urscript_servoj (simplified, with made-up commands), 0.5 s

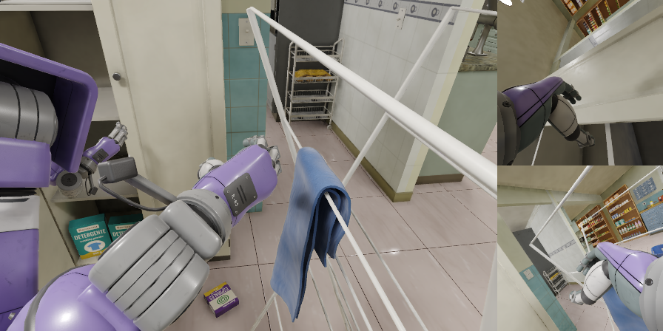R joints -4 20 87 132 -67 72 -151, 260 -399 1124, 62 72 -31, 78 -56 28, 44, tips 15 17 124, 21 76 126, 4 77 125, -12 77 121. L joints 42 53 -77 104 -84 -92 52, 439 299 867, 66 74 12, -63 63 -44, 78, tips 15 0 125, 21 -93 125, 4 -94 125, -12 -94 122. Torso joints 424. Camera -21 -641 1342, 68 51 -54, 60 -80 1
right: servoj([-0.0738, 0.3475, 1.5117, 2.3039, -1.1642, 1.2640, -2.6388])
right: rq_move(137)
right: set_thumb([0.015, 0.017, 0.124])
right: set_index([0.021, 0.076, 0.126])
right: set_middle([0.004, 0.077, 0.125])
right: set_ring([-0.012, 0.077, 0.121])
left: servoj([0.7268, 0.9258, -1.3525, 1.8169, -1.4735, -1.5994, 0.9049])
left: rq_move(48)
left: set_thumb([0.015, 0.000, 0.125])
left: set_index([0.021, -0.093, 0.125])
left: set_middle([0.004, -0.094, 0.125])
left: set_ring([-0.012, -0.094, 0.122])
set_torso([0.424])

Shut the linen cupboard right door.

halt
